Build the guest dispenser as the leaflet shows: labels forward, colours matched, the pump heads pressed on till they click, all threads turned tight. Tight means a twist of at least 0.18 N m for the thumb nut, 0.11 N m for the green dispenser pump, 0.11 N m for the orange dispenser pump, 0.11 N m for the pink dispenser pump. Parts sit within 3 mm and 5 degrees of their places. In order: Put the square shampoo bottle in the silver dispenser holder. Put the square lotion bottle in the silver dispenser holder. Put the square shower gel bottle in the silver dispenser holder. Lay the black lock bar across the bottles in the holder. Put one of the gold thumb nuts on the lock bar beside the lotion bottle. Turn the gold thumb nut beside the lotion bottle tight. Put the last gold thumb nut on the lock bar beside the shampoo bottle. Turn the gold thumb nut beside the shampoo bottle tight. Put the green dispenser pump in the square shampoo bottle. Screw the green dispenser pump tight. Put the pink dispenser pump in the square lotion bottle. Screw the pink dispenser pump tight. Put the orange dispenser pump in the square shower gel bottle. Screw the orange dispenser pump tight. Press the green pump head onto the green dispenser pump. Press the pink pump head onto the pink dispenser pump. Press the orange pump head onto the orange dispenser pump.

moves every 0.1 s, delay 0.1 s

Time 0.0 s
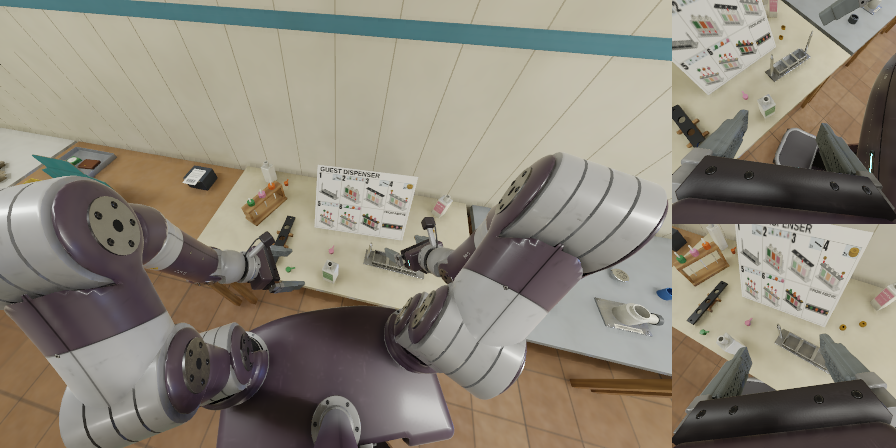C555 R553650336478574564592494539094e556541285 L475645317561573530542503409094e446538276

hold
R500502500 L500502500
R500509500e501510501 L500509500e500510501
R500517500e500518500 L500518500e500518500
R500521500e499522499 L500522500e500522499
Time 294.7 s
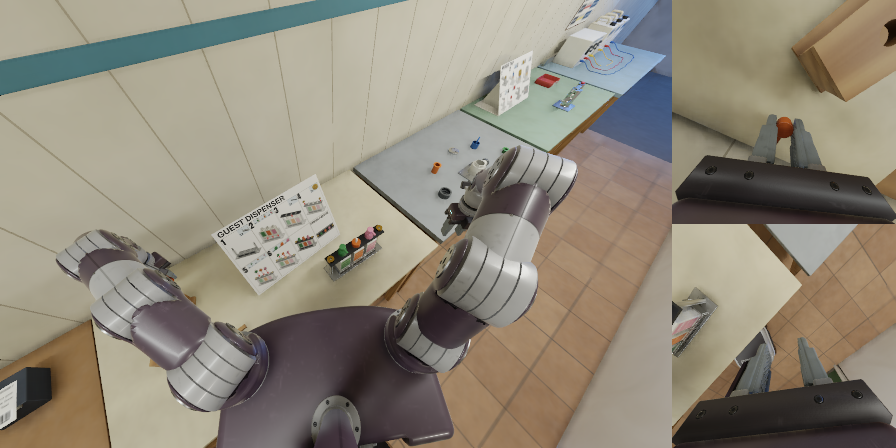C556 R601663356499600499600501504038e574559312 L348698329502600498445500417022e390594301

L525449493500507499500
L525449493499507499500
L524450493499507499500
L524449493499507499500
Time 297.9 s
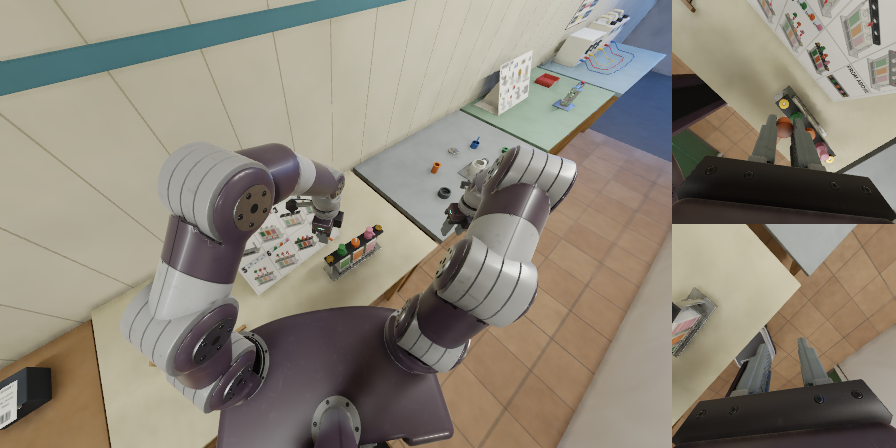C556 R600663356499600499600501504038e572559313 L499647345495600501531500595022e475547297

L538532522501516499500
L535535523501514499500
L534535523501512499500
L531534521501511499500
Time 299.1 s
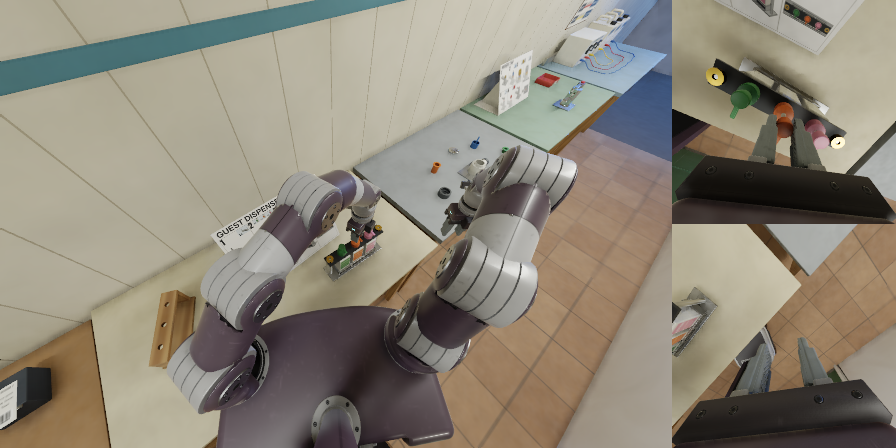C556 R600663356499600499600501504038e572559312 L521672359496600503557499582022e492572313

L498499499
hold
L498499498
hold
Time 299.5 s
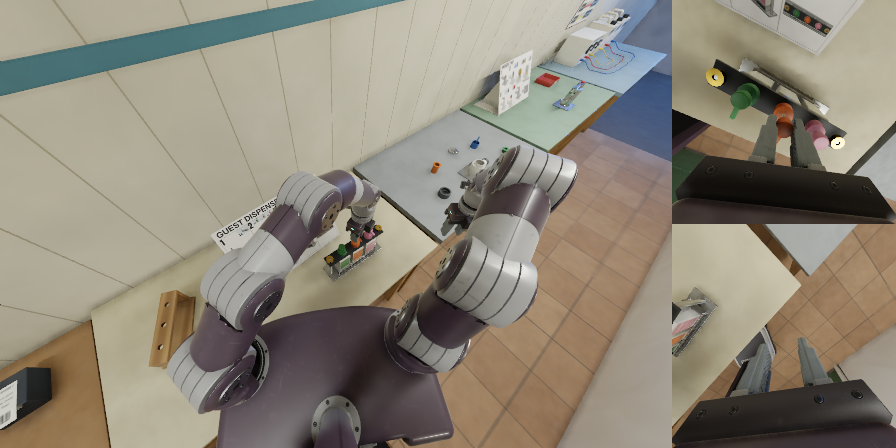C556 R600663356499600499600501504038e572559312 L521672359496600503557499582022e492572313

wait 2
L499500499
L499501499
L499502499
L499504499
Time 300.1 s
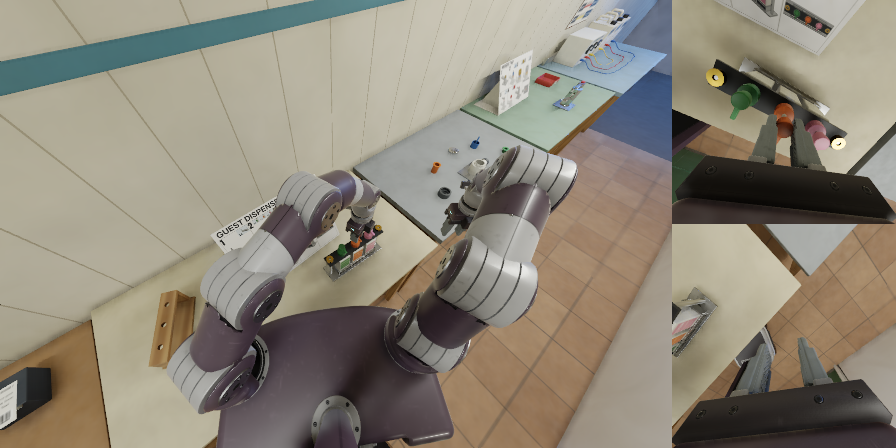C556 R600663356499600499600501504038e572559312 L521672359496600503557500582022e492572313

L499505499501500500500
L499505499
L499504498
hold
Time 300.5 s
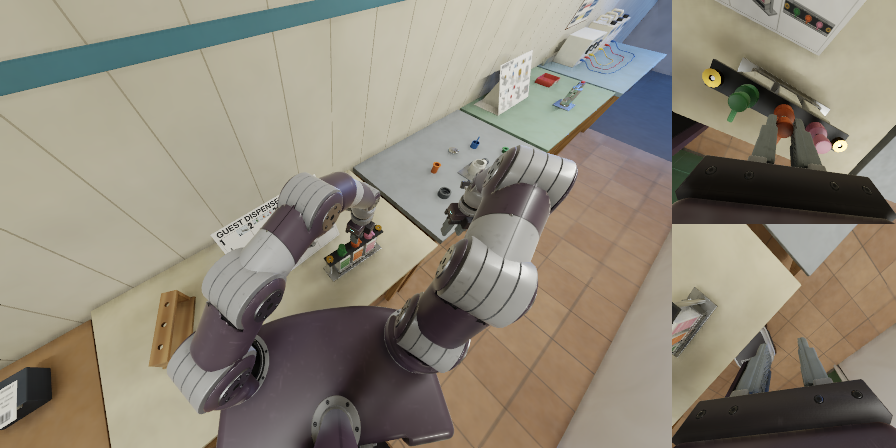C556 R600663356499600499600501504038e572559312 L521674360496600504557499582022e492573314

hold
hold
L499504499
L499506499
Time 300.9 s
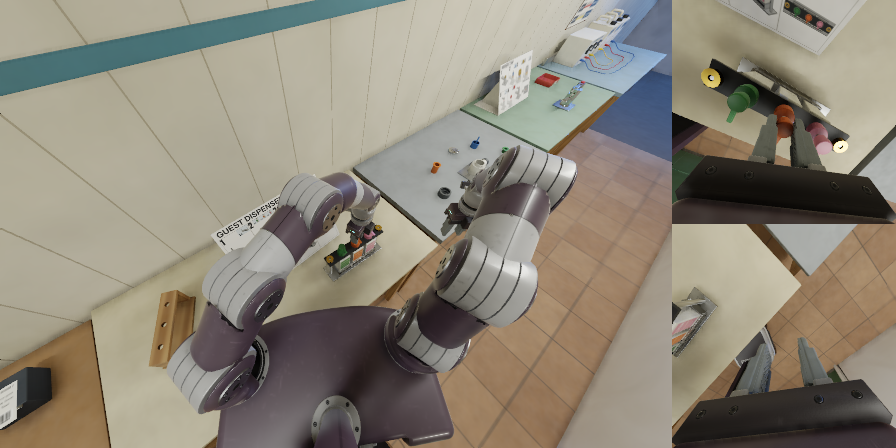C556 R600663356499600499600501504038e572559313 L521675360496600504557499582022e492573314

L498508499
L498510499
hold
hold
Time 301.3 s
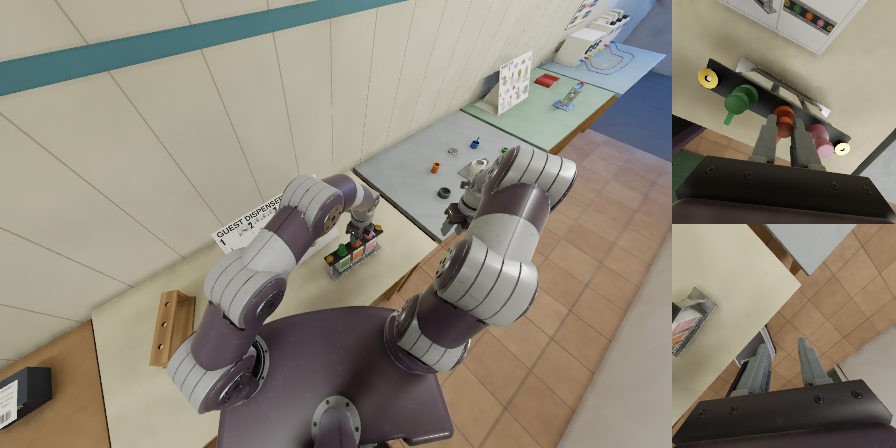C555 R600663356499600499600501504038e572559313 L521676360496600504557499582022e493574314

hold
L499501498
L499498498
L499497499
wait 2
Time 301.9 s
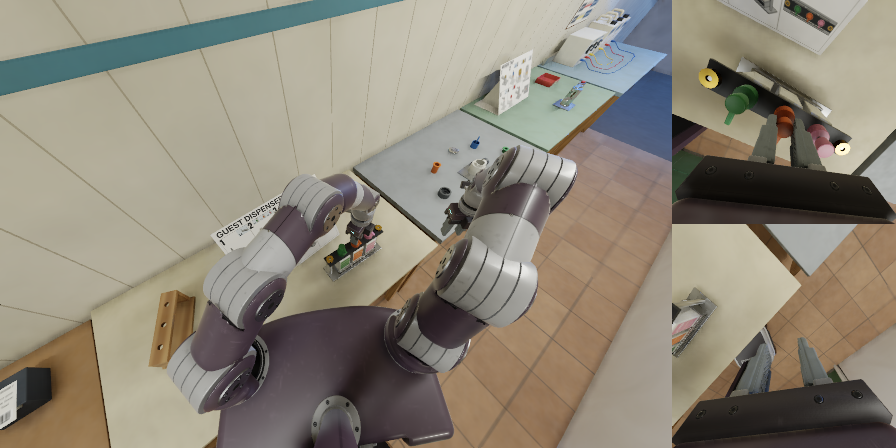C556 R600663356499600499600501504038e572559312 L521676359496600504557499582022e492574313

hold
L499500499
L499502499500500500516
hold
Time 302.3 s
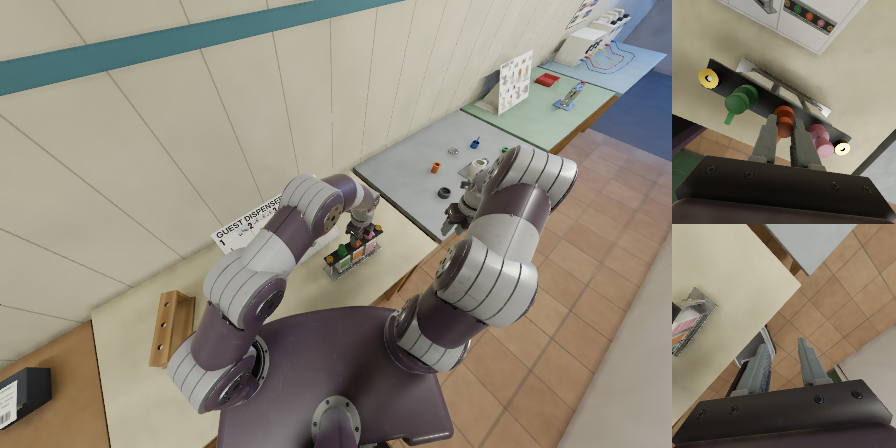C556 R600663355499600499600501504038e572559312 L521676359496600504557499582022e492574314

hold
hold
L499497499
L499488498
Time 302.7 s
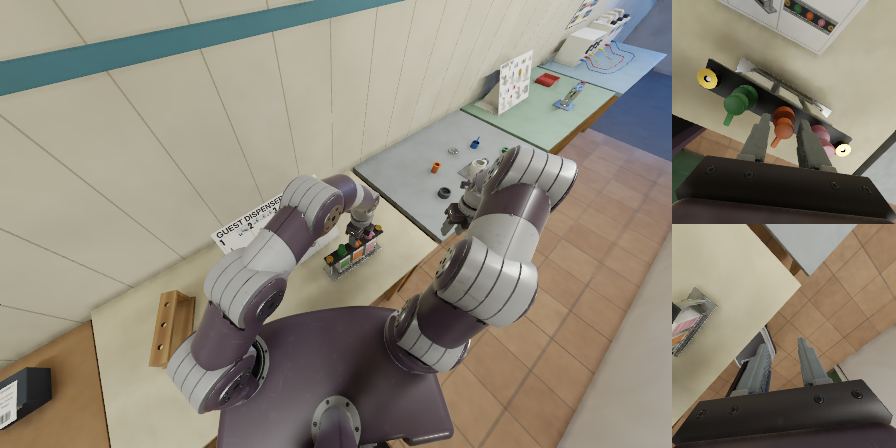C556 R600663356499600499600501504038e572559312 L521677359496600504557499582038e493574314

L500476498500500500515
L500466498
L498461496500500500517
L492463488
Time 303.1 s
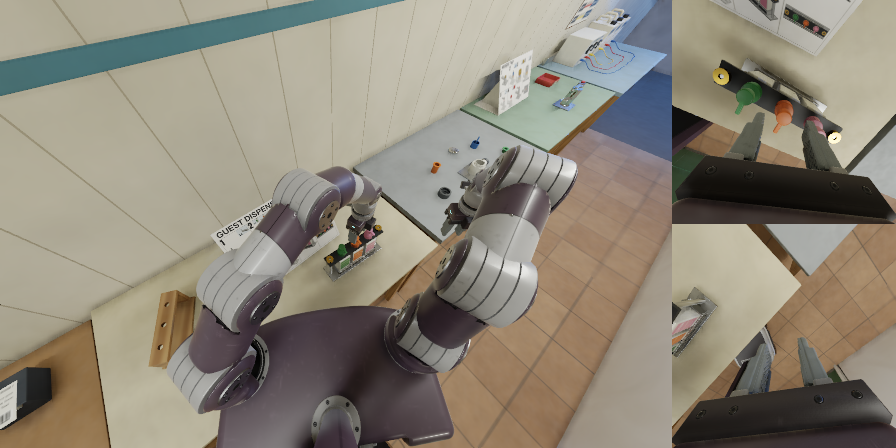C556 R600663355499600499600501504038e572559312 L521666359496600504557499582060e491569312

L485468478
L481473473
L480476472
L484481476
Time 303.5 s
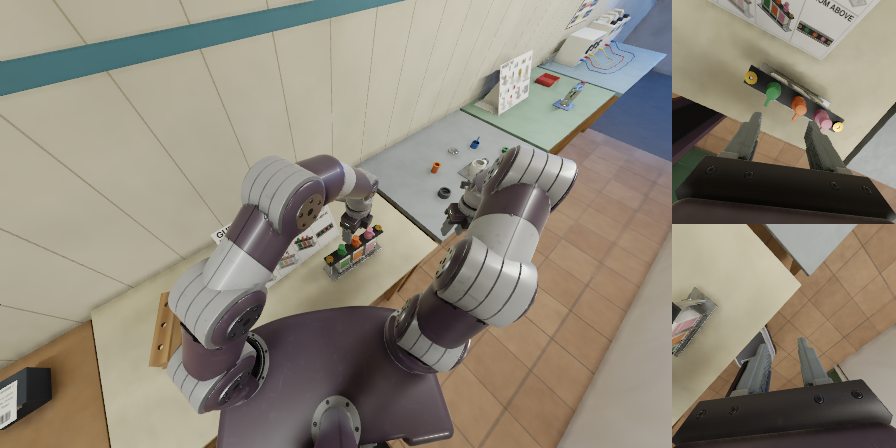C556 R600663356499600499600501504038e572559312 L515653351497600504557498582060e485557304

L488487482
L493494490
hold
hold
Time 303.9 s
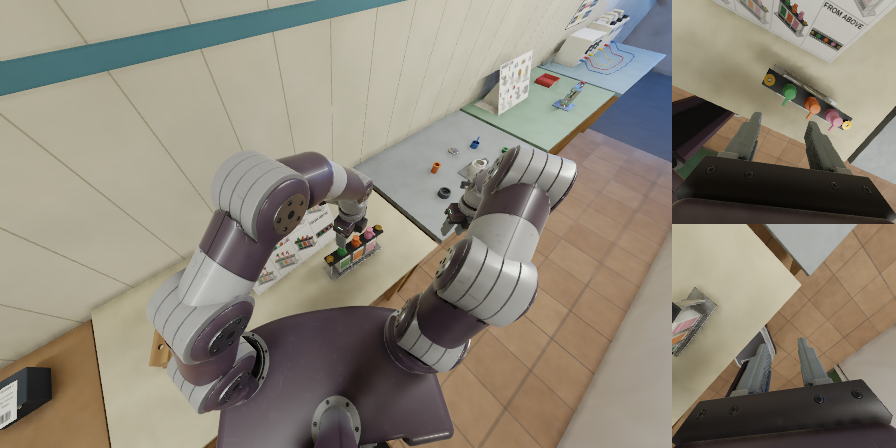C556 R600663356499600499600501504038e573559313 L511649345496600504557499582060e481550298

hold
hold
hold
hold
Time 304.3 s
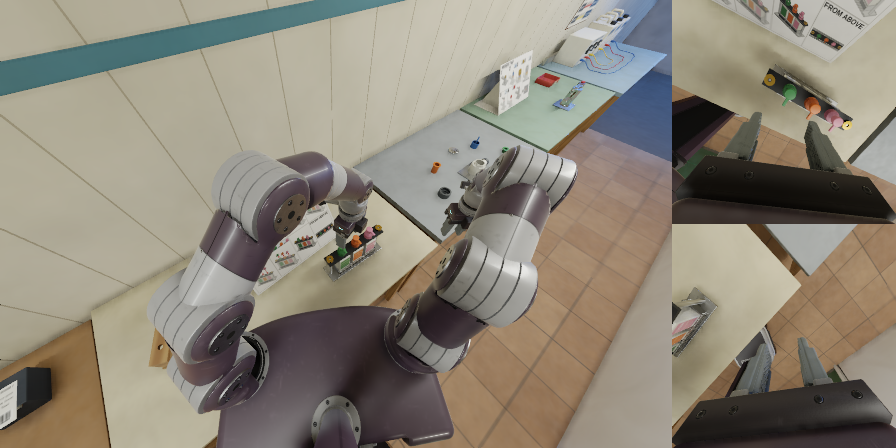C556 R600663356499600499600501504038e572559312 L511649345496600504557499582060e481550298

hold
hold
hold
hold
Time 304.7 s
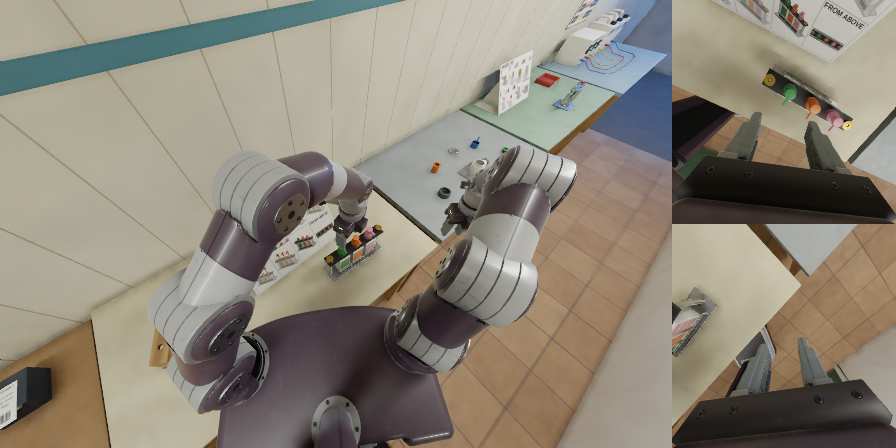C556 R600663356499600499600501504038e572559312 L511649345496600504557499582060e481550298

hold
hold
hold
hold
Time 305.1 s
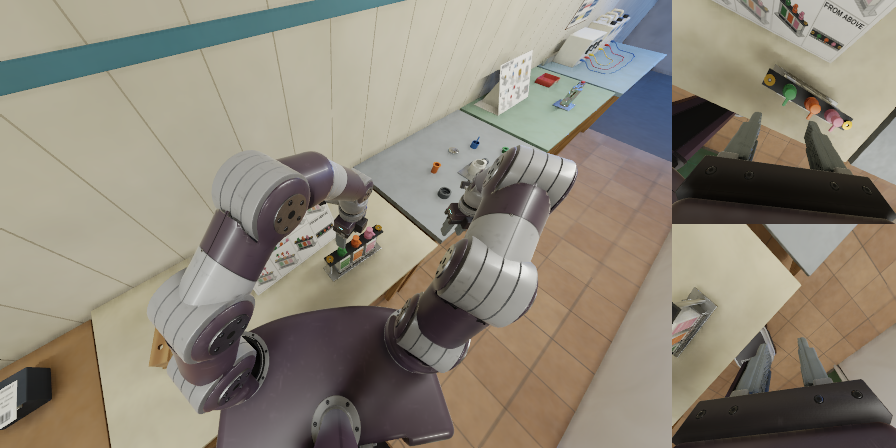C556 R600663356499600499600501504038e572559312 L511649345496600504557499582060e481550298

done
